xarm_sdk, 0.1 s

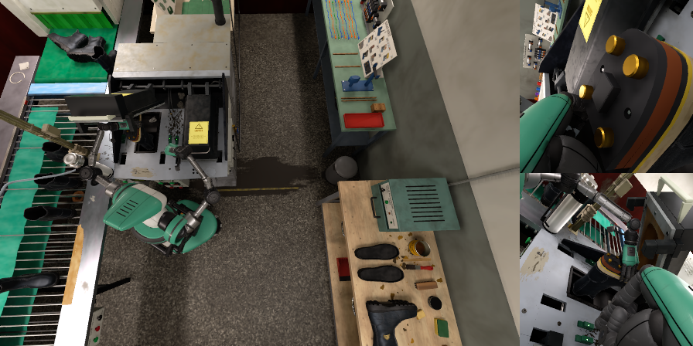R 451 73 1196, 7 25 -96, -27 94 23, 0, tips 21 44 81, 17 48 125, 7 44 74, -10 40 66, -22 38 60. L 511 587 1007, 41 34 -85, -60 80 3, 80, tips 21 -1 125, 21 -95 125, 5 -97 125, -12 -98 122, -27 -91 108. Base. Camera 309 -639 2448, 24 12 -96, 50 -87 1
right.set_servo_cartesian([450.7, 72.7, 1195.6, 166.8, 7.8, -165.9])
right.set_gripper_position(0)
right.move_thumb(21.1, 44.1, 80.6)
right.move_index(17.1, 48.1, 124.6)
right.move_middle(6.5, 43.8, 74.1)
right.move_ring(-9.9, 40.5, 66.3)
right.move_little(-22.0, 38.4, 59.8)
left.set_servo_cartesian([511.0, 587.2, 1006.5, 178.0, 32.1, -144.0])
left.set_gripper_position(712)
left.move_thumb(21.1, -0.9, 124.5)
left.move_index(21.0, -95.3, 124.8)
left.move_middle(4.5, -97.4, 125.0)
left.move_ring(-12.3, -98.5, 122.0)
left.move_little(-27.3, -91.3, 108.4)
base.move(0.0, 0.0, 0.0)

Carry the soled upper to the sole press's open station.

right.set_servo_cartesian([449.0, 70.8, 1196.4, 166.7, 7.9, -165.9])
right.move_thumb(21.6, 44.7, 80.8)
right.move_index(16.8, 48.1, 124.5)
right.move_middle(6.4, 43.3, 74.5)
right.move_ring(-9.9, 40.4, 66.2)
right.move_little(-22.0, 38.4, 59.7)
left.set_servo_cartesian([513.6, 590.2, 982.5, 178.0, 30.9, -145.3])
left.set_gripper_position(581)
left.move_thumb(18.3, -56.9, 112.5)
left.move_index(20.8, -63.6, 124.0)
left.move_middle(4.3, -80.9, 124.0)
left.move_ring(-12.3, -90.9, 122.6)
left.move_little(-27.2, -92.7, 107.6)
base.move(0.0, -0.1, 0.0)
